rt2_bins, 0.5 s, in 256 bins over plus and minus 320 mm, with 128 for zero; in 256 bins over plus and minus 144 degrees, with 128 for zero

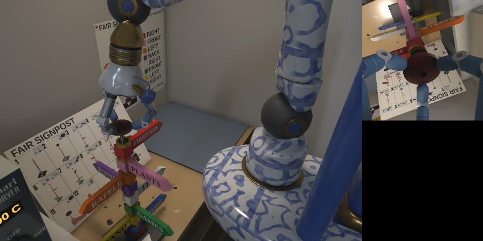R 353 244 393, 12 14 -98, 75 64 18, 44, tips 0 -31 133, 25 14 133, -25 15 133. Base. Camera -6 576 715, 44 -72 -54, -85 -53 1

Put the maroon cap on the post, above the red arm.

0 128 128 127 128 128 128 203 128 128 128 128 128 128 128 128 128 128 128 128
